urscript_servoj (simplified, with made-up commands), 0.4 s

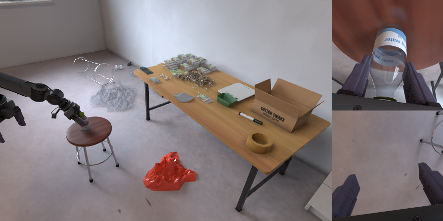R joints 3 -2 -50 99 6 -103 44, 315 61 607, 0 0 -100, 0 100 0, 94. L joints -13 -3 22 78 1 -35 5, 372 413 403, 45 23 -86, -45 89 0, 51. Torso joints 259. Base. Camera 1055 -407 1155, -18 80 -57, 97 23 2
right: servoj([0.0608, -0.0330, -0.8797, 1.7330, 0.1124, -1.7986, 0.7703])
right: rq_move(0)
left: servoj([-0.2320, -0.0462, 0.3760, 1.3639, 0.0110, -0.6049, 0.0931])
left: rq_move(117)
set_torso([0.259])
set_base([0.000, 0.000, 0.0000])

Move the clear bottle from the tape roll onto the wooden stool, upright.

right: servoj([0.0608, -0.0331, -0.8797, 1.7343, 0.1124, -1.8000, 0.7704])
left: servoj([-0.2327, -0.0461, 0.3765, 1.3653, 0.0103, -0.6050, 0.0933])
left: rq_move(65)
set_base([0.000, 0.000, -0.0002])
